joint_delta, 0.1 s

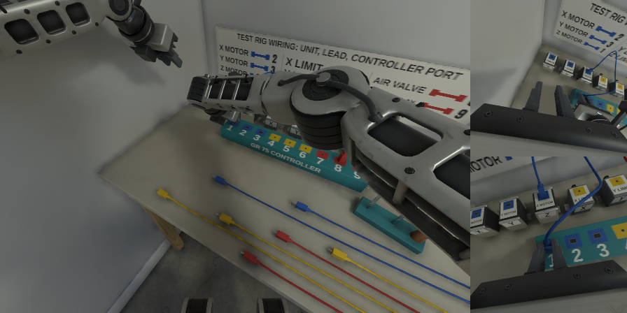R joints 87 -16 -119 36 68 -69 96, 641 5 74, 57 -33 -75, -51 -86 0, 14. L joints 97 35 -90 72 81 -57 20, 670 174 243, 61 -22 -76, -34 -94 0, 26. Torso joints 368. Base. Head 0 48. Camera 118 0 459, 67 0 -74, 0 -100 0

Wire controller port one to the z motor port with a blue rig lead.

R484492498477498510491486 L499497500494502500496500 B500500500
